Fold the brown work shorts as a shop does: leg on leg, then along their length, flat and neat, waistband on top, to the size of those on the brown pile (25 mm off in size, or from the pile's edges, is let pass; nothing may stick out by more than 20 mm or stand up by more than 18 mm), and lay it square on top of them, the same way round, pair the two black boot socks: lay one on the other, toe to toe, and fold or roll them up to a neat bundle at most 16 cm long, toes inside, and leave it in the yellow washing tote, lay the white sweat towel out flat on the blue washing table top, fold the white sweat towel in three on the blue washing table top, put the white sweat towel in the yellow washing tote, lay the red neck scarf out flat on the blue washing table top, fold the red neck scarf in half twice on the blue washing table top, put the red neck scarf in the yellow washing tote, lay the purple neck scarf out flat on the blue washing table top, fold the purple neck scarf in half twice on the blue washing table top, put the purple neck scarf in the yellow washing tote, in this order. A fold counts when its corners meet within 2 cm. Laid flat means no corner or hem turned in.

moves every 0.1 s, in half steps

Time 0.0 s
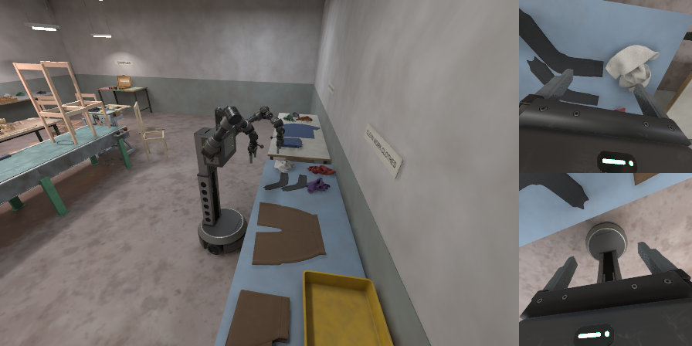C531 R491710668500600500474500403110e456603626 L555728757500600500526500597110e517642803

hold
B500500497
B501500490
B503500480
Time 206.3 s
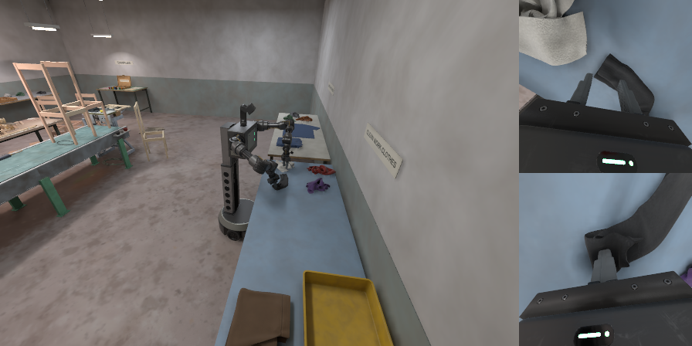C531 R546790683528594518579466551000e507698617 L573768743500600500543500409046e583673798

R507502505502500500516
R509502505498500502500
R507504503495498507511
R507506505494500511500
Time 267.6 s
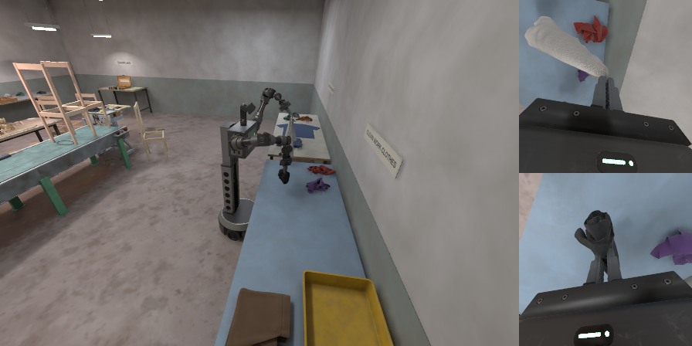C531 R562736660500600500570500571008e512648629 L583643787563575479571433477003e525606859

hold
hold
hold
hold
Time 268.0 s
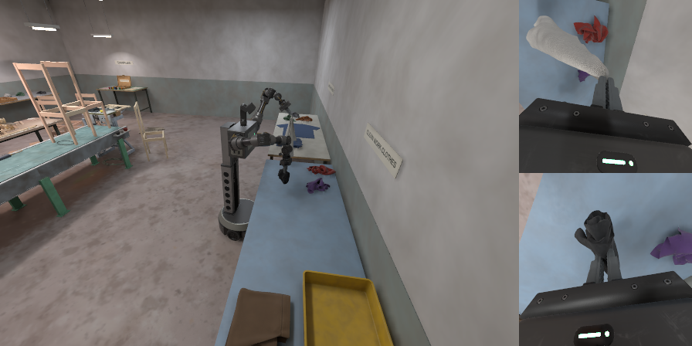C531 R562736660500600500570500571008e512648629 L583643787563575479571433477003e525606859

hold
hold
hold
hold
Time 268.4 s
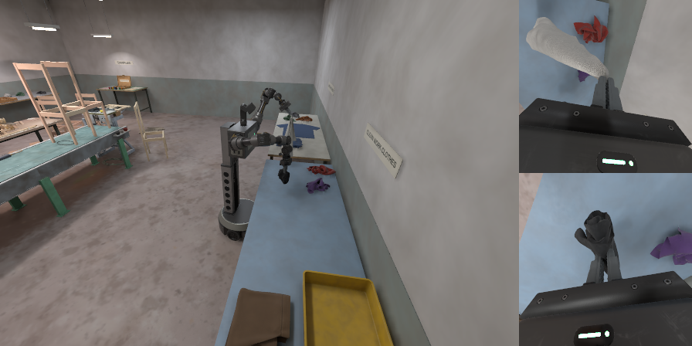C531 R562736660500600500570500571008e512648629 L583643787563575479571433477003e525606859

L502496500500500498500
L504490501499500496500
L507482503496500490500
L509476505496500486500
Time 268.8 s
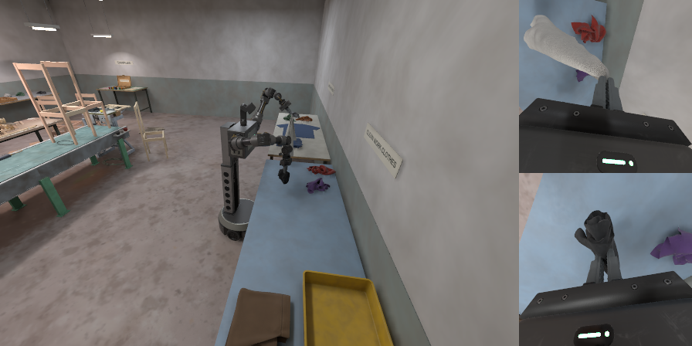C531 R562736660500600500570500571008e512648629 L584641787565573478569431478003e524606860

L513468506495500483500
L517460507493500479500
L519452507492500475500
L522448509492500473500
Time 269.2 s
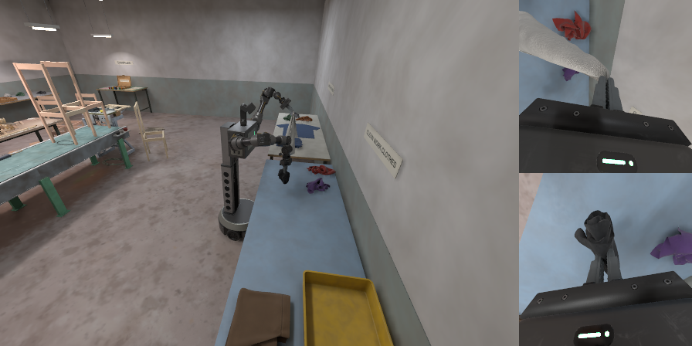C531 R562736660500600500570500571008e512648629 L587633788575562475559421481003e523607863

L522446509491500471500
L522446511491500471500
L520450509492500473500e507516517
L517454507492500475500
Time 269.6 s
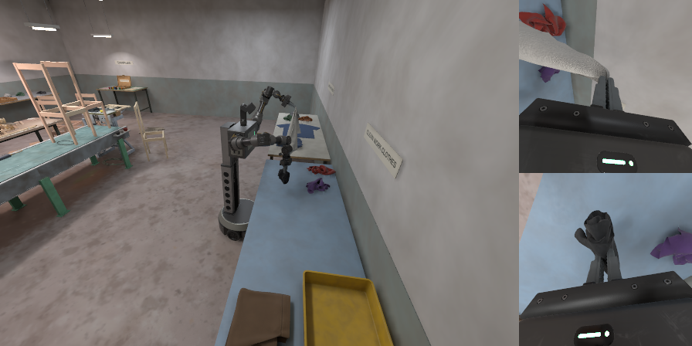C531 R562736660500600500570500571008e512648629 L592623790585545472542410486003e523609866

L515462506493500479500
L511470506494500485500
L507480503496500488500
L504488501499500492500
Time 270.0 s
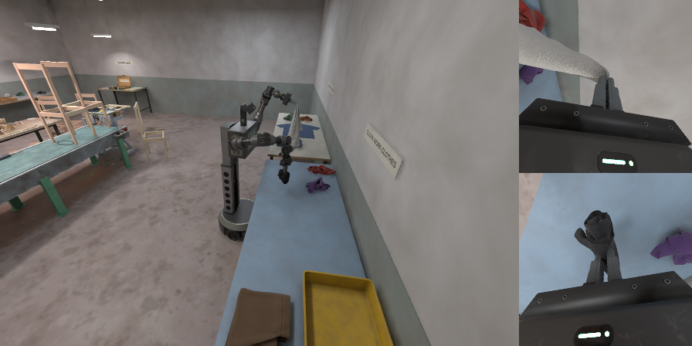C531 R562736660500600500570500571008e512648629 L594616791589533470532406490003e524611868

L502494500
hold
hold
hold
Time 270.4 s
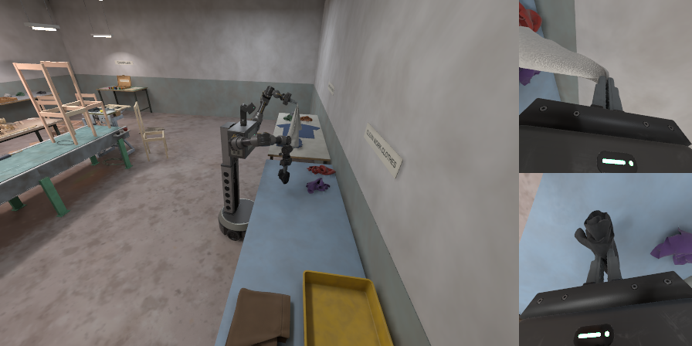C531 R562736660500600500570500571008e512648629 L595616791590532470530405490003e524612868

hold
B500500497
B500500490
B501500482
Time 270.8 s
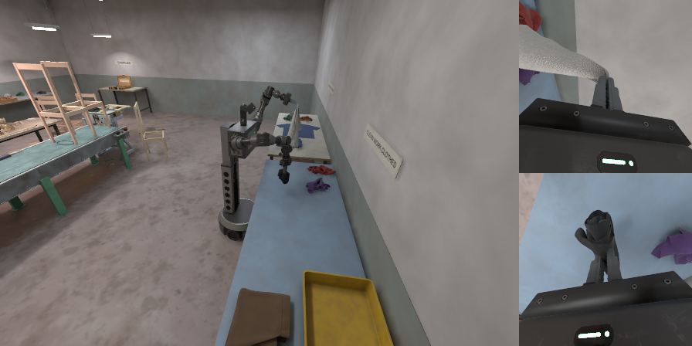C531 R561736659500600500571500570008e510648628 L595616790590532469530405490003e525612868

B502500474
R499500496 B502500468
B502500461
B502500454
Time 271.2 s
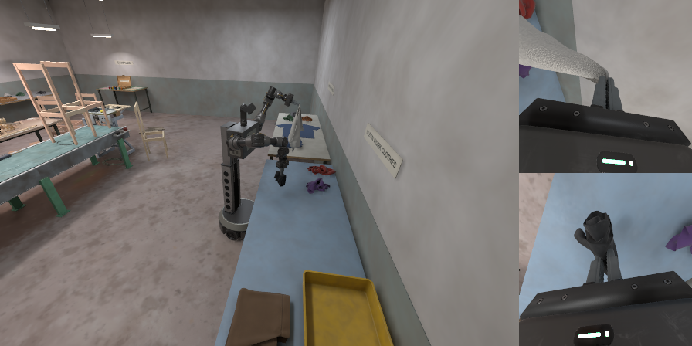C531 R552736649500600500577500563008e499648623 L598616776586532461529405487003e536612860

L498498498 B502500447
R498500498 B503500441
B503500436
R498500498 L499500496 B503500432
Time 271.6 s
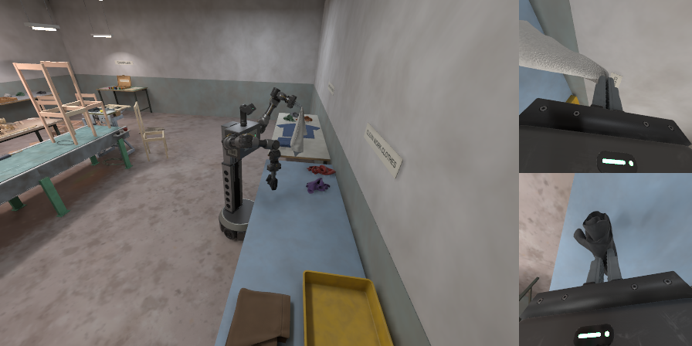C531 R532736633500600500587500549008e476648617 L600615750578532447527405483003e553611844

B504500427
R498498500 B504500424
L498498498 B504500421
B504500420
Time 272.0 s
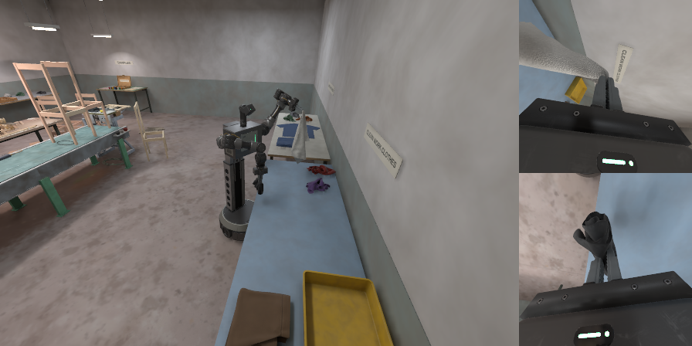C531 R503735618500600500596500528008e444648615 L596616717564532430522405477003e571611819

R498500500 B504500417
B504500415
B504500415
B504500417
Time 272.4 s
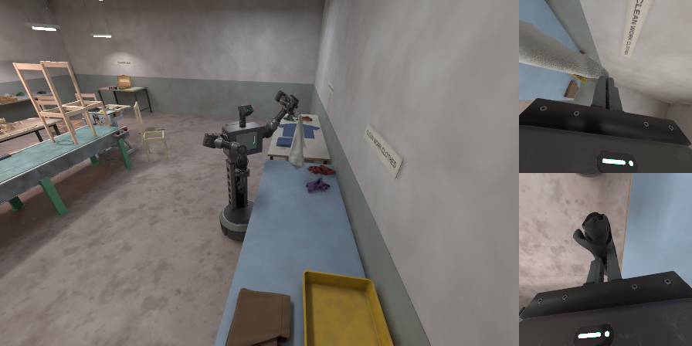C531 R467736609500600500600500503008e410648621 L582616682545532416515405472003e583611787

B504500417
B504500418
B504500422
B504500424
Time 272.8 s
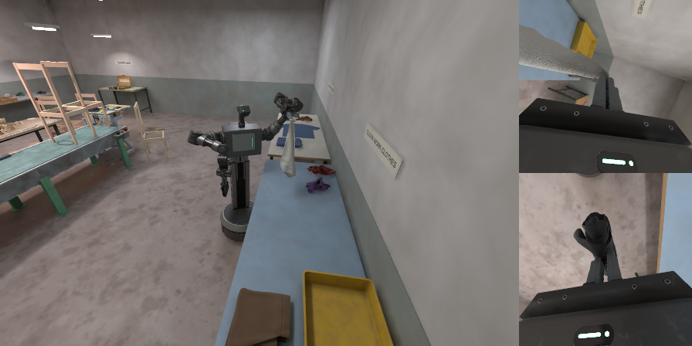C531 R432736610500600500598500479008e379648636 L561616652523532408508405469003e588611754

B504500429
B503500433
B503500439
B503500445
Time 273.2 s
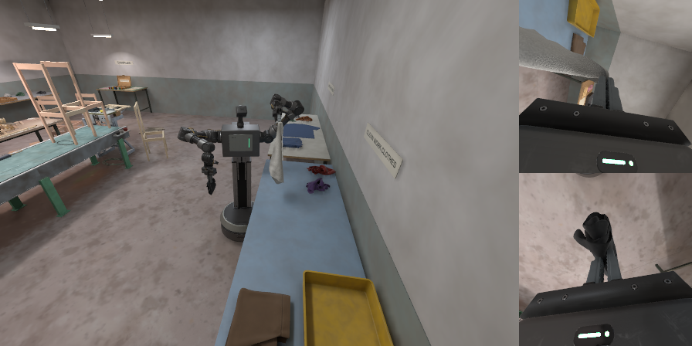C531 R404736617500600500591500460008e357648653 L538616632504532405502405468003e585611726

R502498502 L503500504 B503500450
B502500457
B502500464
R502498500 B502500470
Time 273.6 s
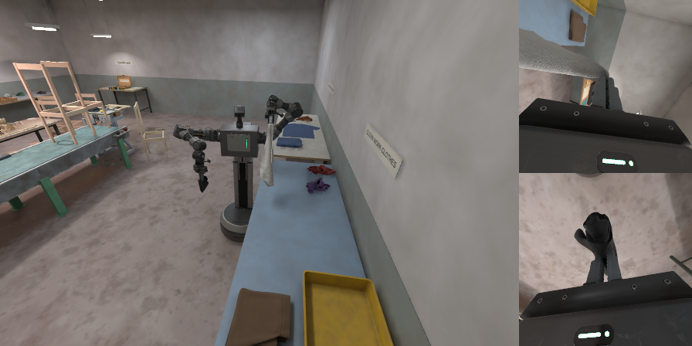C531 R386736625500600500585500448008e344648666 L521616622491532406498405468003e580611708

L502498502 B501500478
R502500500 B501500485
R502500500 L505500503
B502500499
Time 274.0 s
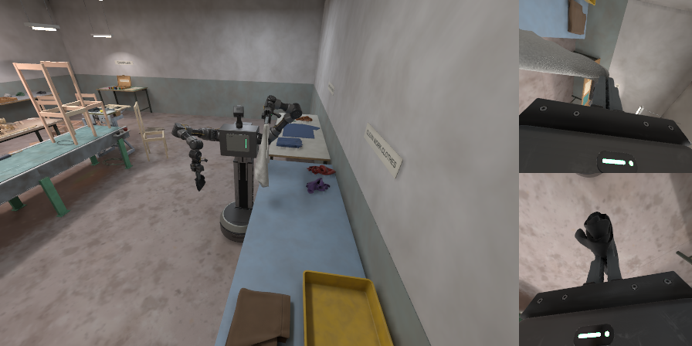C531 R380736628500600500583500444008e341648671 L515615619487532406496405469003e578611702

B505500500
B510500500
B515500500
L497502492500500500500 B520500500
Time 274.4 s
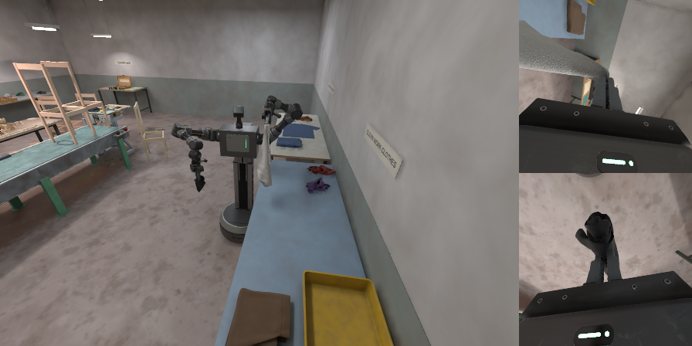C531 R380735624500600499583500444008e340648667 L515615616487531406496405469003e578612699

B525500499
B530500499
B534500499
B539500499
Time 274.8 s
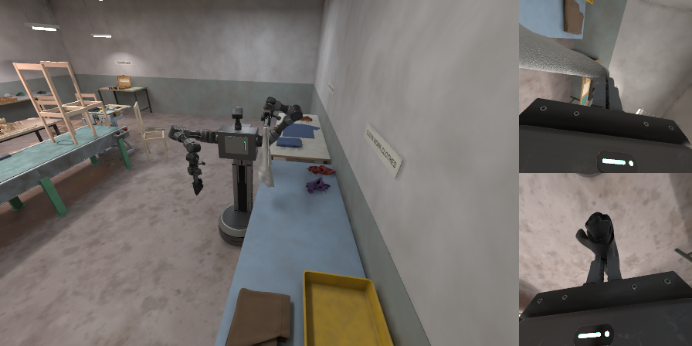C531 R378735611500600500583500444008e339648655 L513615603487531406496405469003e576612686

L500500498 B543500499
B547500499
B550500500
B555500500
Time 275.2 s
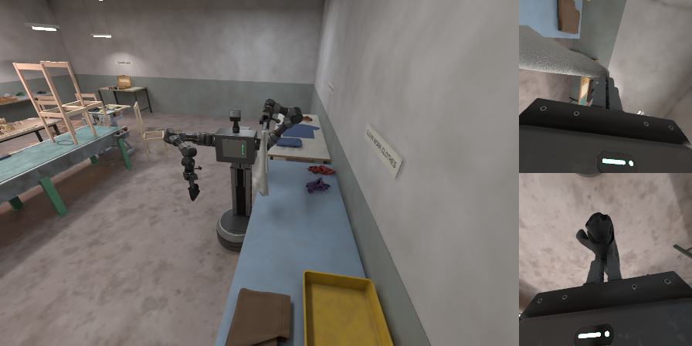C531 R375735592500600500583500444008e336648635 L510615583487531406496405469003e574612666

B558500500
B561500499
B563500499
B567500500
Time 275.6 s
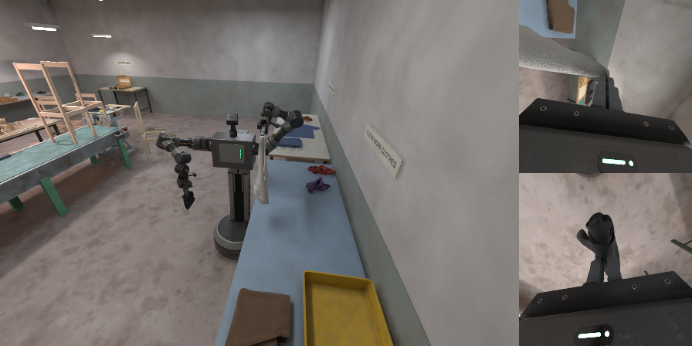C531 R372735566500600500582500443008e332648609 L507615557487531406496405469003e570612640

B568500500
B571500500
B572500500
B574500500
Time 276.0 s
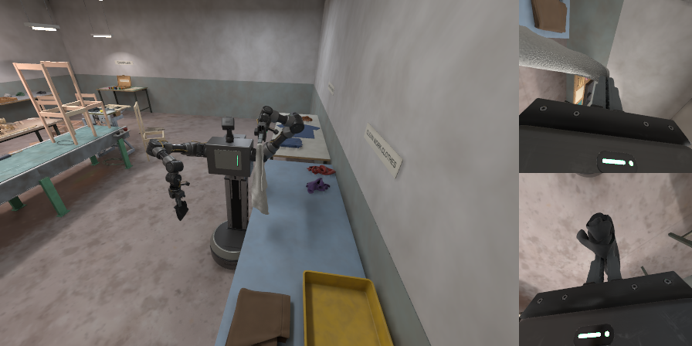C531 R368735536500600500582500443008e328648580 L503616527487531406496405469003e566612610

B575500499
B575500499
B575500499
B575500500
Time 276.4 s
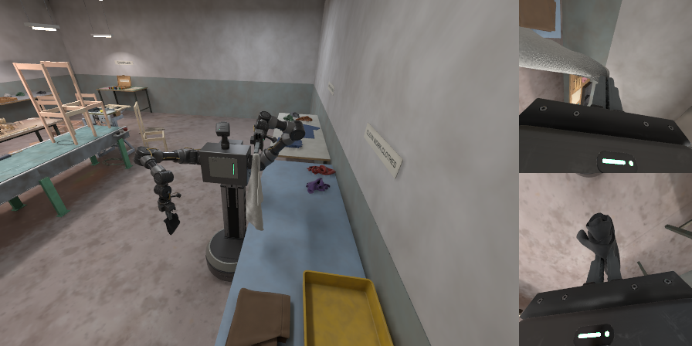C531 R363736504500600500582500443008e324648547 L498616494486531406496405469003e562612578

B576500500
B574500500
B573500499
B571500499
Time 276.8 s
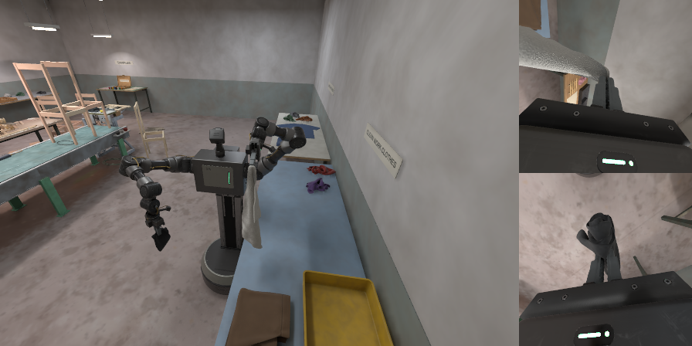C531 R359736471500600500582500443008e319648515 L494616462486532406496405469003e557612546

R501498504 B571500500
B569500500
B566500500
B564500500
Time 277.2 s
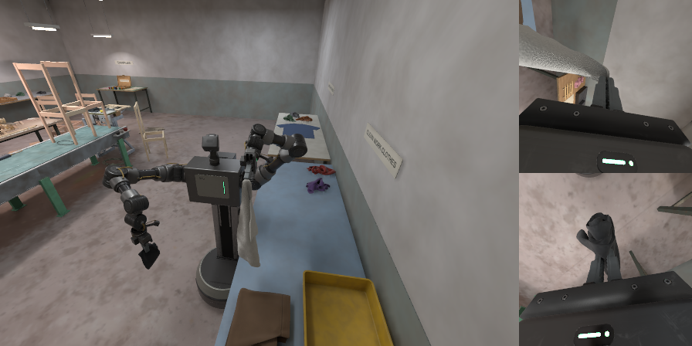C531 R354736442500600500582500443008e315648486 L489616432486532406496405469003e553612516

B562500500
B557500499
B554500499
B552500500
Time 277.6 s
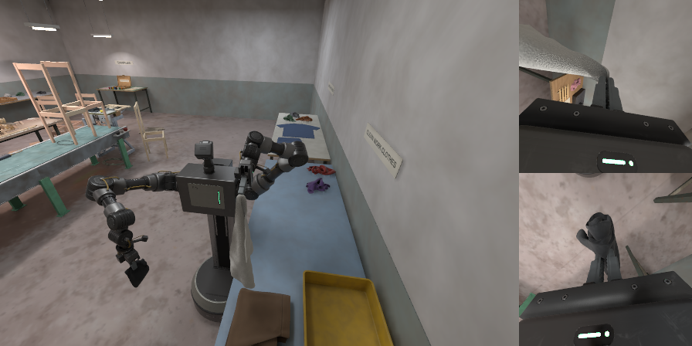C531 R351736417500600500582500443008e312648461 L486616407486531406496405469003e550612490

B548500500
B544500500
B539500500
B535500500
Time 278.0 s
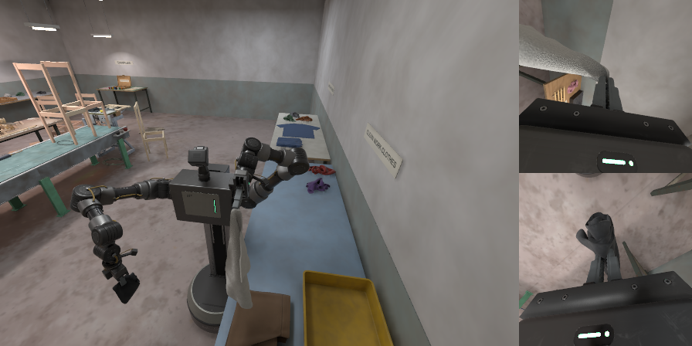C531 R348736397500600500582500443008e309648442 L483616387486532406496405469003e547612471

B531500500
B526500500
B522500500
B516500500
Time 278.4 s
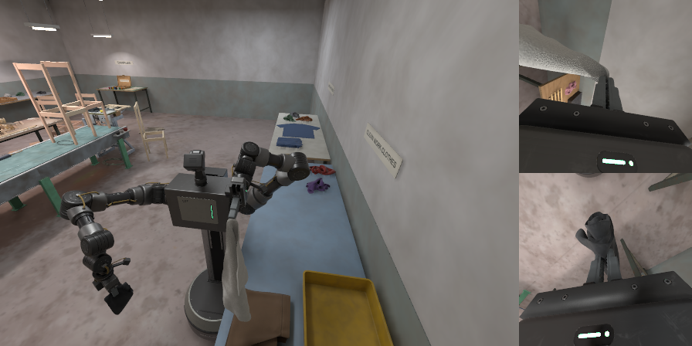C531 R346736386500600500582500443008e307648430 L481616376486531406496405469003e546612459

B511500500
B507500500
B503500501
B501500506
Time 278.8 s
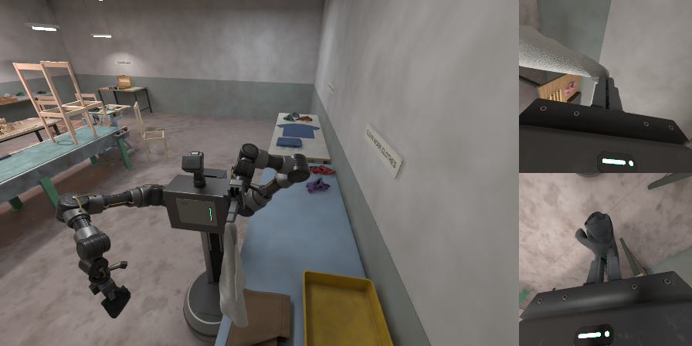C531 R346736383500600500582500443008e307648427 L481616373486531406496405469003e545612456

B503500514
B506500523
R504500497 B508500530
L503502495 B510500537
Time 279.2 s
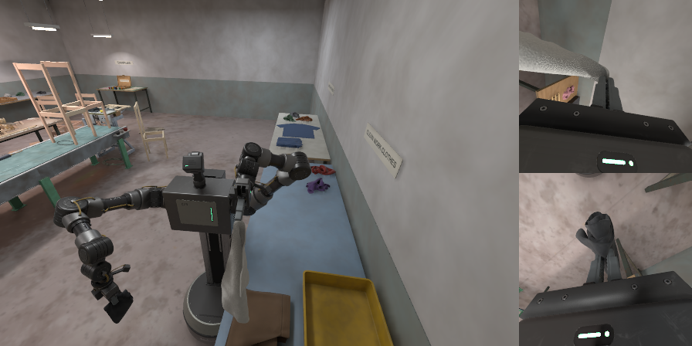C531 R353735376500600500585500448008e312648417 L488615375492531405498405469003e548612461

L504500499 B512500544
B514500551
R502500500 B515500557
B517501563
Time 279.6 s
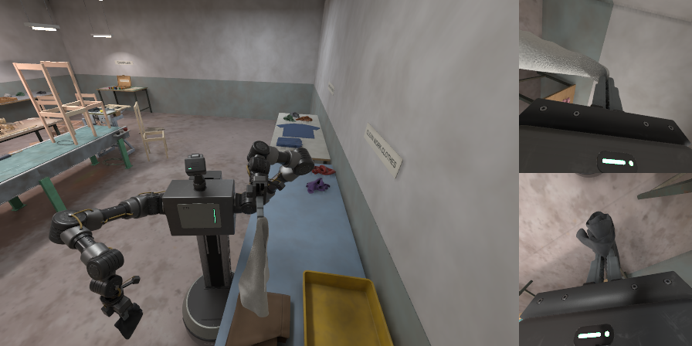C531 R373736361500600500592500461008e326648396 L507615380506531405502405469003e553612474

B519501568
R502498500 B520501572
L502500502 B521501577
R502498500500498500500 L503500504500498500500 B521501580
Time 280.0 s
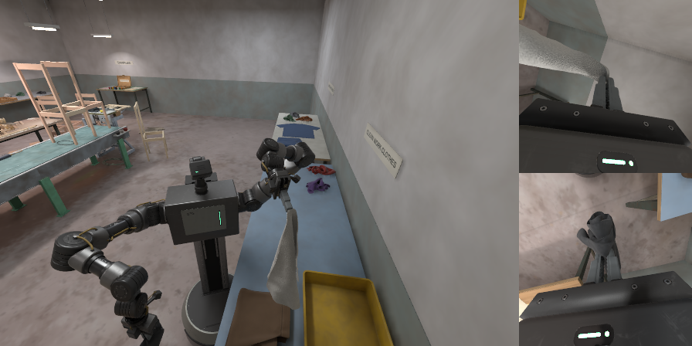C531 R405736345500600500598500481008e351648369 L532616391526531409509405470003e557612493

B522502583
B523502584
B523502584
B523502582
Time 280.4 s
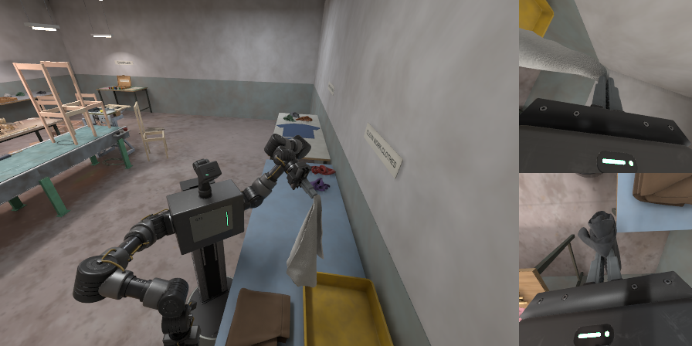C531 R446736335500600500600500507008e388648345 L557616412548531418516405473003e555612517

B523502584
B523502582
B522502579
B520501574
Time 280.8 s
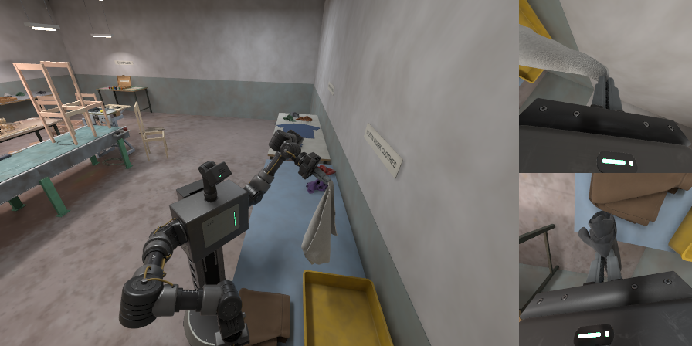C531 R488736335500600500595500531008e429648331 L576616438567531433522405478003e549612538

B519501571
B519501568
B518501565
R500500500 B515501556
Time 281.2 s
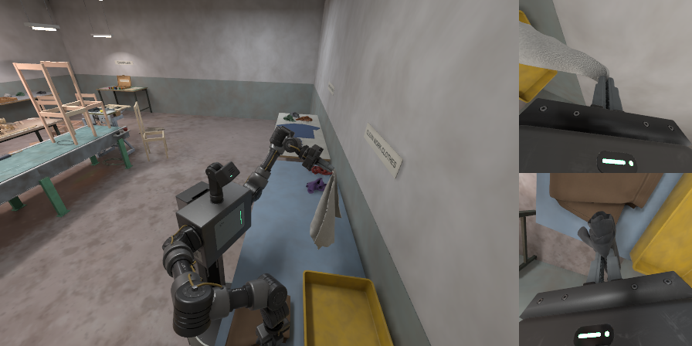C531 R521735344500600500587500550008e464648327 L587616462579531448526405483003e539612555

R498500500 L500500498 B514501550
B512501544
B510501537
B508501529
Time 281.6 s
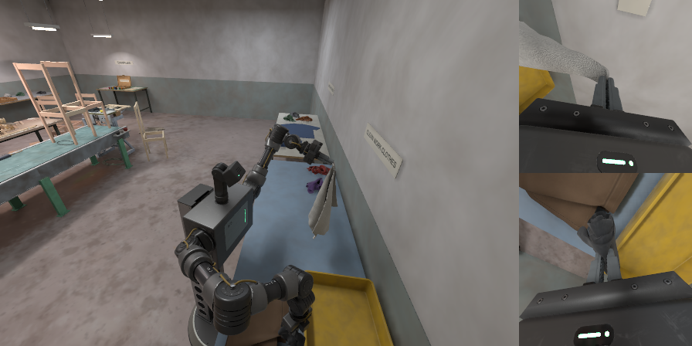C531 R541736353500600500579500561008e488648329 L591616479586531459529405487003e531611564

R498498498 B506501522
R498500498 B504500514
R496500499 L497498496500502500500
hold
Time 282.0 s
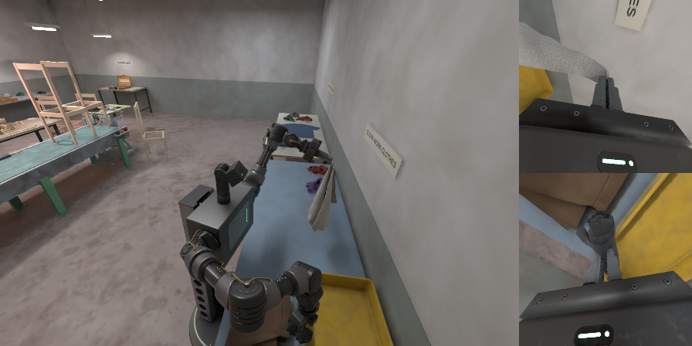C531 R548736357500600500576500565008e496648330 L592616484587531463529405488003e528612567

R498498498
hold
hold
hold
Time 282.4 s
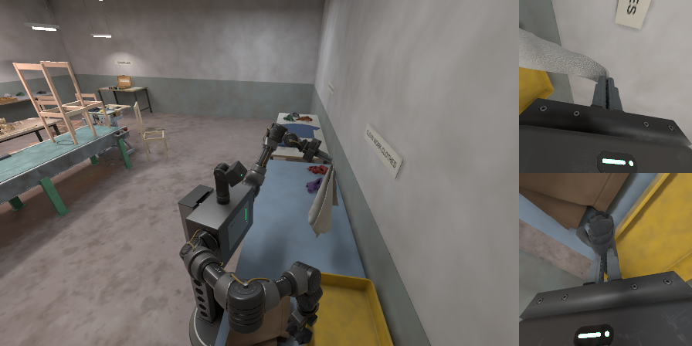C531 R548735356500600500576500565008e495648330 L592615484587531462529405488003e528612567

hold
hold
hold
R502500498500498500500
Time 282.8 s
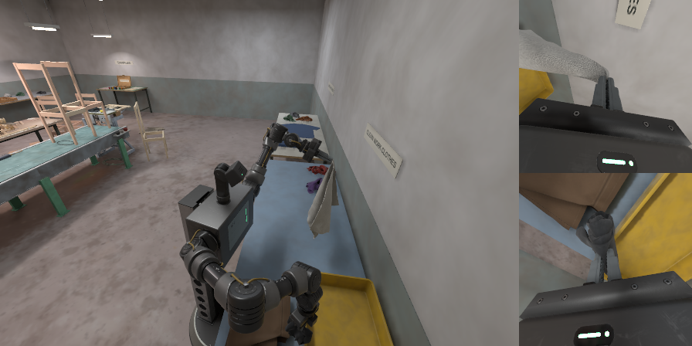C531 R548735356500600500576500565008e495648330 L592615484587531462529405488003e528612567

R505500495500496500500
R513500490500494500500
R518500485500490500500
R523500480500486500500
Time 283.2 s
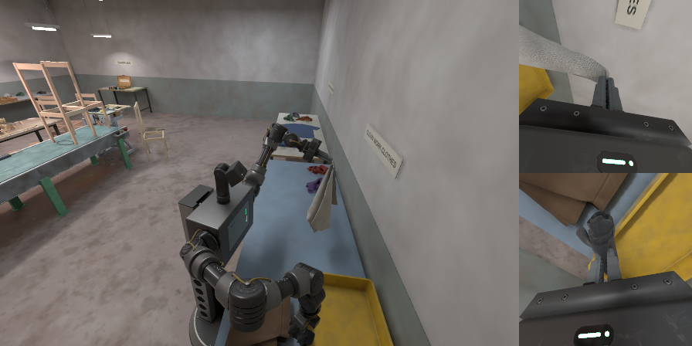C531 R550736354500600500573500568008e496648330 L592615484587531462529405488003e528612567

R530500475500482500500
R538500470500478500500
R541502465500476500500
R543502463500474498500
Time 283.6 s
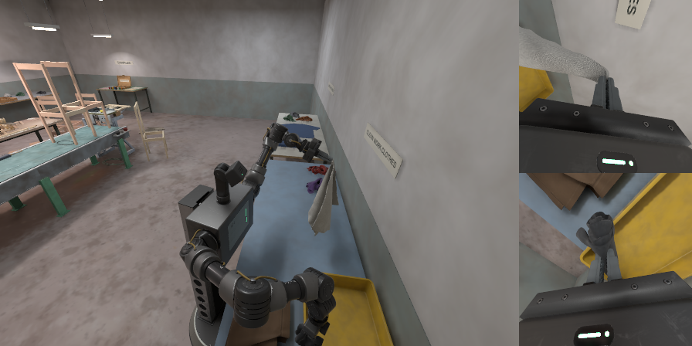C531 R557736348500600500563500578008e500649333 L592615484587531462529405488003e528612567

R543504463500472498500
R541504463500470500500
R539506463498470500500
R537510464498472500500
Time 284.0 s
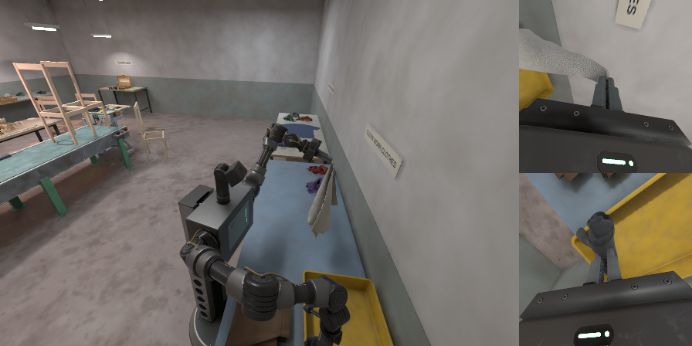C531 R566737340500600500545500589007e506650338 L592615484587531462529405488003e528612567

R535514464498472500500
R533524466498474498500
R529532469496474499500
R524542472496476501500e531550517
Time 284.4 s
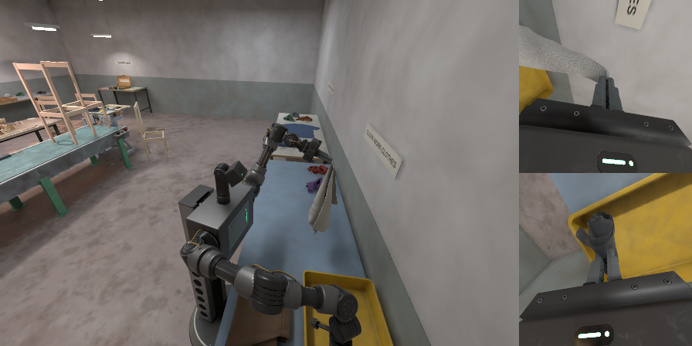C531 R573741333500600499528501596007e512655344 L592616484587531462529405488003e528612567

R521548476496476501500e529556514
R514554486494484501500
R509556493494490499500
R504556497494496499500e513544504
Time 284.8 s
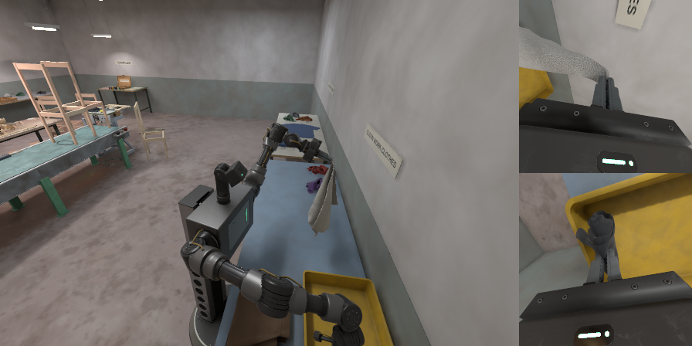C531 R576752330499600495516505599007e517665346 L592616484587532462529405488003e528612567

R502558498494500501500e511548502
R502556500494500501500e511544506
R502556500492500501500
R503552506484500501500
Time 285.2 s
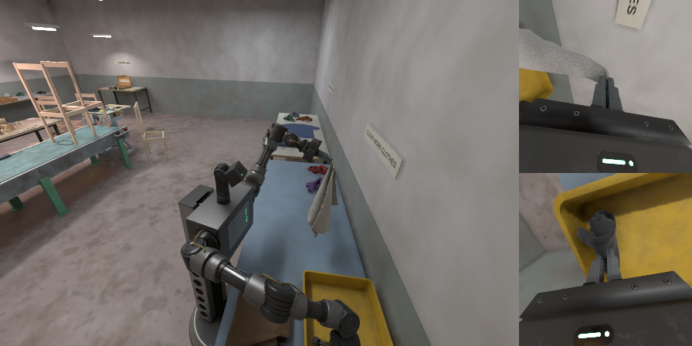C531 R576764330498600491515509598007e520675348 L592616484587532462529405488003e528612567

R502548514478500501500
R504542526474498504500e524536539
R503538532474500504500
R504536536474500504500
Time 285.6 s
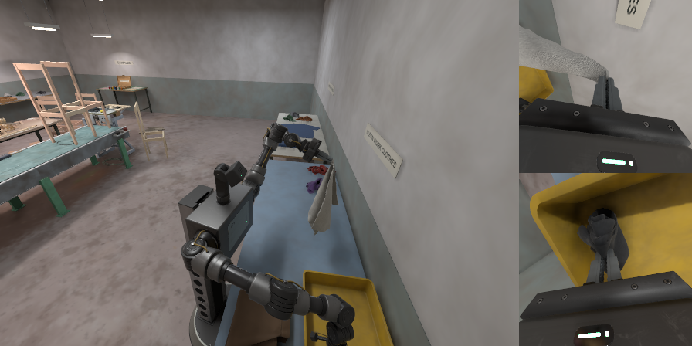C531 R577773334496597474515526595007e524682354 L592615484587531462529405488003e528612567

R506536536474500504500
R506538536474500504500
R503534534474500504500
R503532532476500504500
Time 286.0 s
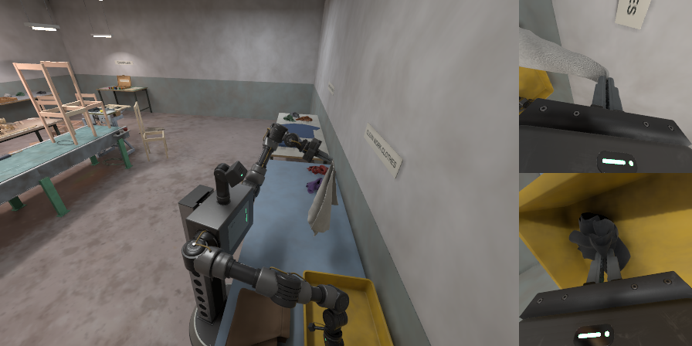C531 R578781341493590458514543589007e529690368 L592615484587532462529405488003e528612567

R505528530480498503500
R503522522484500503500
R503518518486500500500
R500512512490500500500
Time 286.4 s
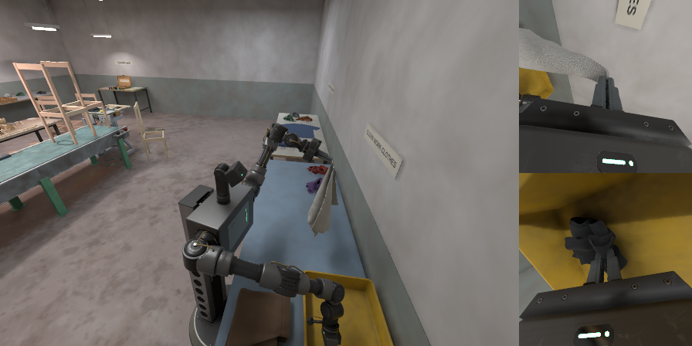C531 R579786346492584447513554583007e532699381 L592616484587532462529405488003e528612567

R499508508
R500504502498500500500
hold
hold
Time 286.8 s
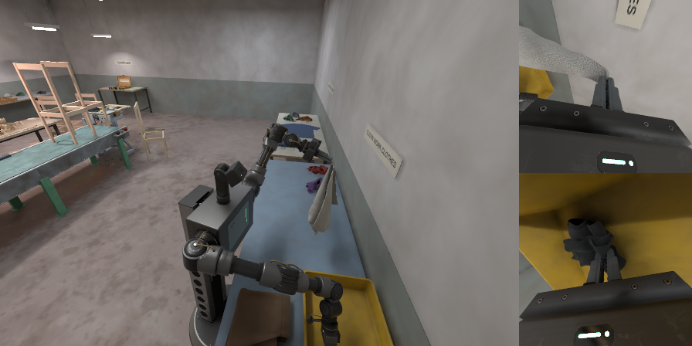C531 R579786347492583445513556582007e532700384 L592615484587531462529405488003e528612567

hold
hold
R500500502500500500505
R501498504500500502519
